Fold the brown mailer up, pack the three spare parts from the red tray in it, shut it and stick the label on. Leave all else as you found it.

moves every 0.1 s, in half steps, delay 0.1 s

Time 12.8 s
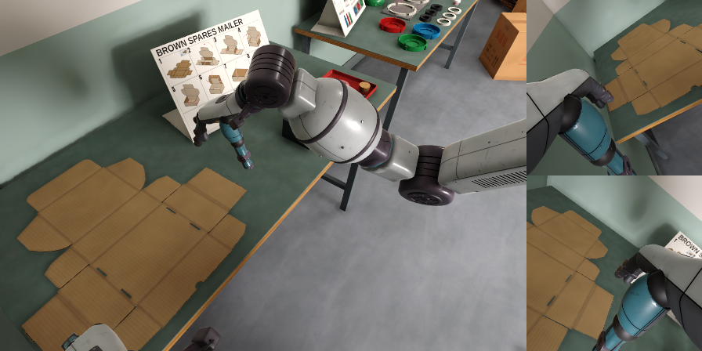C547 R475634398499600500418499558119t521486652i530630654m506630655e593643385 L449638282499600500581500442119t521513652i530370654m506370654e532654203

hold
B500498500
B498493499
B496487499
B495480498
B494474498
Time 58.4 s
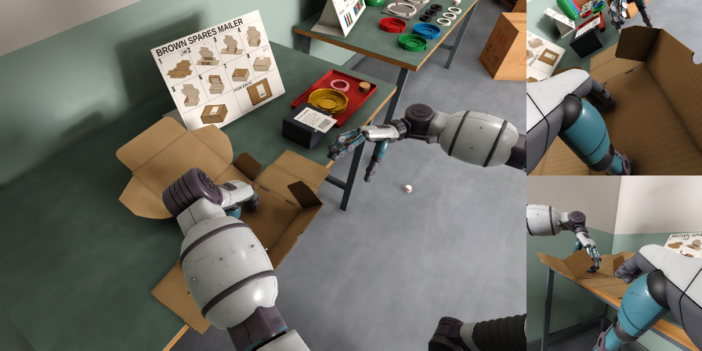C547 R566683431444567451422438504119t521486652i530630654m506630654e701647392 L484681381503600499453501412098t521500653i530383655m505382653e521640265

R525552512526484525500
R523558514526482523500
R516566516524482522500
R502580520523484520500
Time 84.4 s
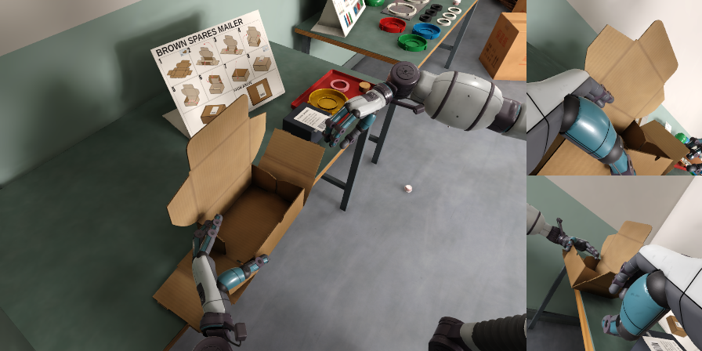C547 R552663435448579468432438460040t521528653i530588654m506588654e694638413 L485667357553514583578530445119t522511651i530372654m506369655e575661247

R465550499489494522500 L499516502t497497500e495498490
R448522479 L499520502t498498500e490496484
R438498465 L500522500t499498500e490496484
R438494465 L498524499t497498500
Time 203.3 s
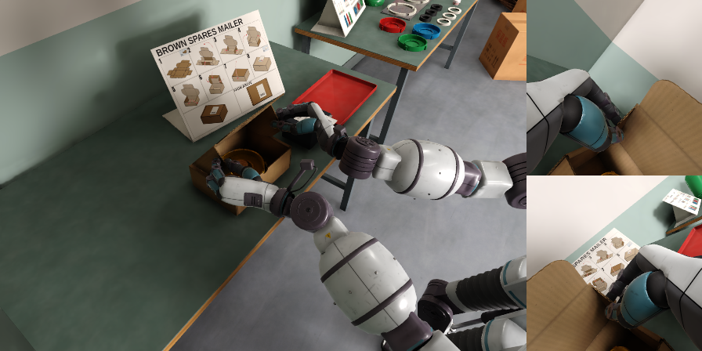C547 R509647440405522522519484597001t522546653i530570656m506566655e666661397 L475648398457523587590516540002t523453653i530427656m506433655e588661271

R507540490501496498500 L512540495e516498488
R505542491 L511542499t503485495e517500493
R502538494 L508538501e503498490
R502538494 L506538500e486494479
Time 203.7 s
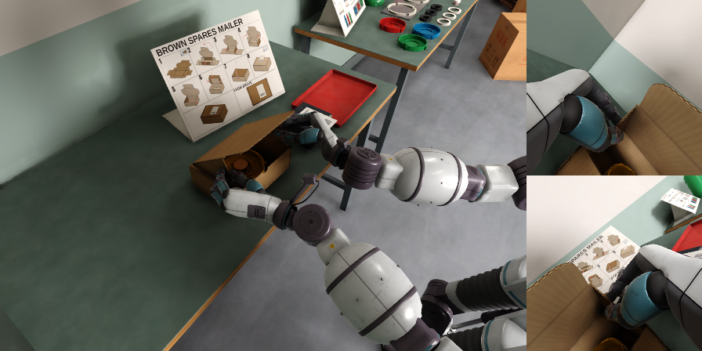C547 R511654439405522522519484597001t522546653i530569656m506565654e670661395 L477655396458522588590517539002t522453653i530428656m506434655e592661269

R502532494t504515495m500495498 L504532501e476494476
R499520496 L503518503e478494483
Le485498489
Lt504484494i500513496m500505498
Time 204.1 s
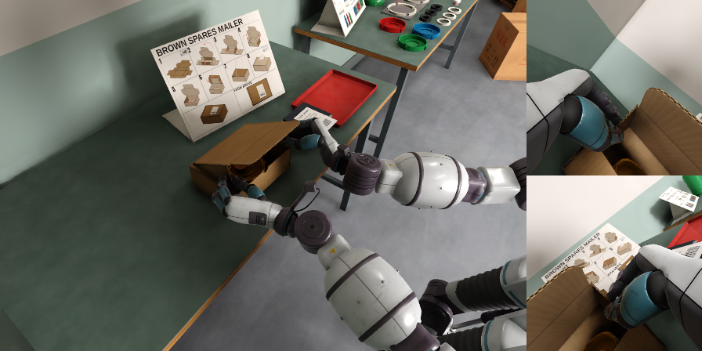C547 R512658438405522522519484597001t523546653i530569656m506565654e671661395 L478659395458522588591517539001t523453653i530429656m506434654e591660266

hold
Rt501512496i499490496m500497498 Lt503488496i500510497m500504498
Rt500504499i500497499m500499500 Lt500496499i499504499m500501499
Rt500499500i500501500m500501500 Lt499500500i499500500m500499500
Lt499501500i499499500
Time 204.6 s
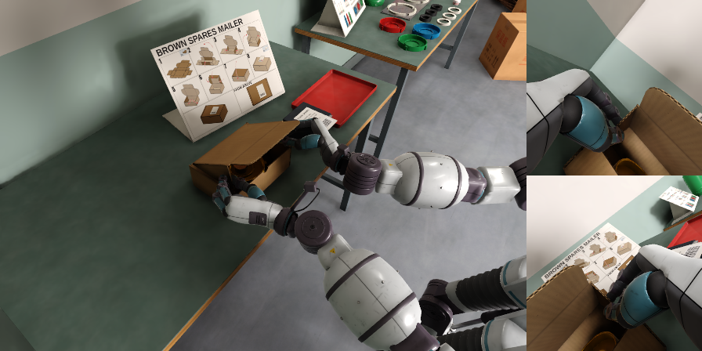C547 R512658438405522522519484597001t524546653i530570656m506565654e671661395 L478659395458522588591517539002t524453653i530429656m506434654e591660266

Rt500499500m500501500 Lm500499500
Rt500499500i500500499m500501500 Lt500501500i500500499m500499500
Rt500497500i500502500m500503500 Lt500503500i500498499m500497500
Rt499493500i500508499m500510500 Lt499507500i500495499m500491500
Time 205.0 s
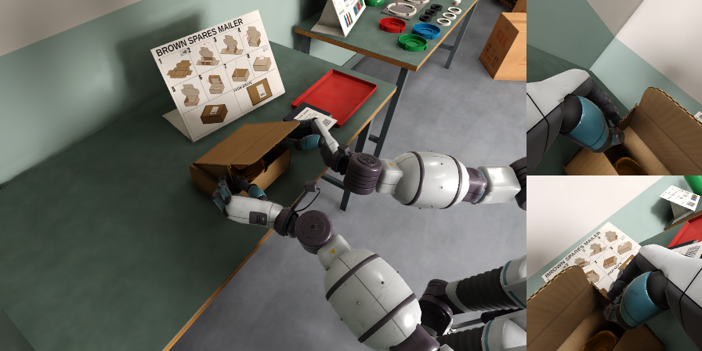C547 R512658438405522521518484597005t524544654i530572656m506566654e672661395 L478659395459522588591517538005t523455654i530426656m506432655e590660265

Rt498491500i499511499m500512500 Lt499509499i500492498m500488499
Rt498490500i499512498m500519500 Lt499510499i500490498m499486499
Rt499494500i500505500m500517500 Lt499506500i500492498m499484500
Rt499498500m500506500 Li500498500m499487501
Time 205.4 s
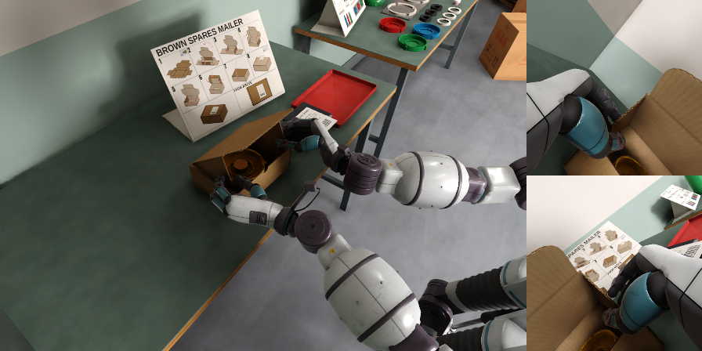C547 R512659438405523521517484597025t522535654i530582654m506578654e672661395 L478659396459523588591516538022t522463653i530418654m507423653e590660265

R503500497t499501500i500498501m500498501 L499502496i500502501m500496501
R525494493i500498500 L510496476m500504501
R550490489 L521490454i500502501m500506501e521486454
R566484485 L528484440e525482441
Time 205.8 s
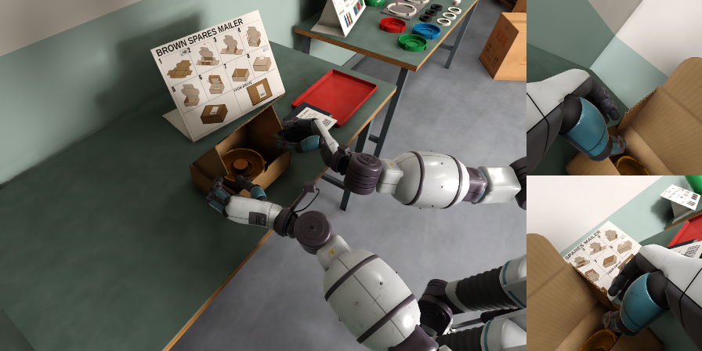C547 R513659438405523521517484597030t521533654i530583655m506584655e673661395 L479660394459523588591516538032t521467653i530417654m506413654e591659264

R568484486 L523480440t500503500i500498500m500499500e514480437
R564480495 L498472455493500489500t500506500i500494500m500495500
R562470509t500501500i500499500m500499500 L466456474483500480500t500509500i500491500m500491500
R547458517504496493500t500505500i500495500m500495500e554478536 L447444489477502474500t500511500i500489500m500490500
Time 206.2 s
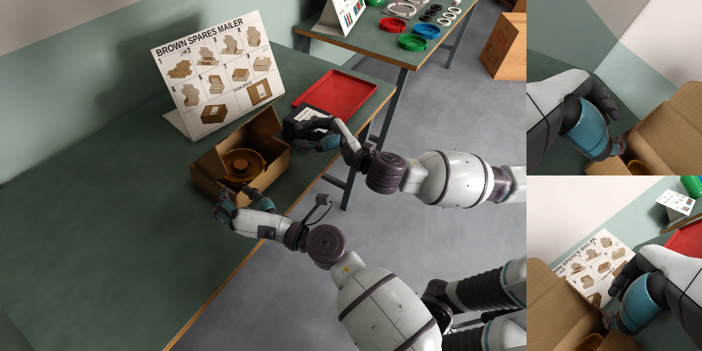C547 R527655435405523521517484597029t521534654i530582655m506583655e686659394 L483655383460525588591515538034t521469653i530415655m506415654e591655251

R528452517511490480500t500506500i500494500m500494500e540476565 L444446492474506471500t500511500i500489500m500489500
R514440515517484472500t500506500i500494500m500494500e524474588 L445444495472508470500t500512500i500489500m500489500
R509440511517482468500t500506500i500494500m500494500e516470593 L444446497469510471500t500512500i500489500m500489500
R508442507517482468500t500505500i500494500m500494500e509468597 L444448503471512472500t500512500i500489500m500489500
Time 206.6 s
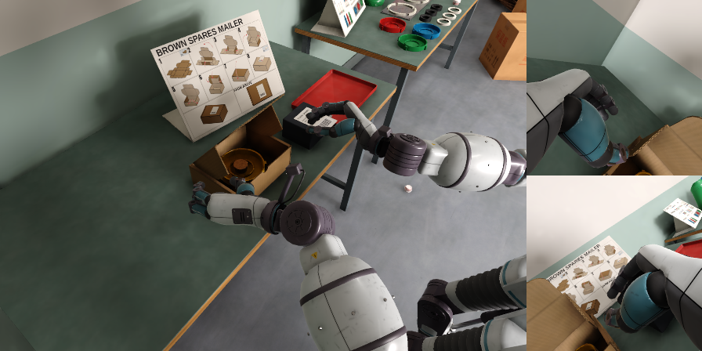C547 R534645438407532517509476597017t521539654i530577655m506577655e694654405 L472645381468545583594503534060t521482654i530402655m506401655e559645242

R504438501516482469500t500505500i500494500m500494500e498466598 L442448511472514474500t500511500i500489500m500489500
R502444494516482469500t500505500i500494500m500494500e488468595 L444458518471516474500t500511500i500489500m500489500
R495438488516482469500t500506500i500494500m500494500e473470590 L445458527472520476500t500508500i500492500m500492500
R490440478517484468500t500506500i500495500m500494500e457474581 L449466536474524477500m500495500
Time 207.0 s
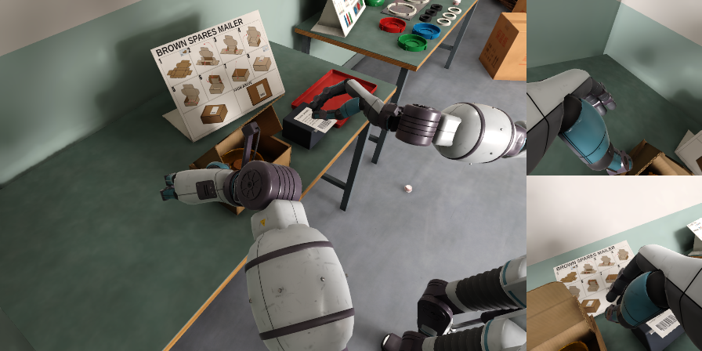C547 R535634438414550511492465593004t521545654i530570655m506570655e694648424 L462636382485565575596491527088t521496654i530387655m506388655e531632244

R486440466517482468500t500503499i500497499m500498499e439480571 L450472545478526478500
R476444457516482469500t501511497i499492497m500496498e420488559 L454478552479528481500
R468450450514482469500t501515495i499490496m500495498e401496546 L459488556481530481500
R456452448514482469500t502519493i499487495m500493497e381498537 L462490561483530482500
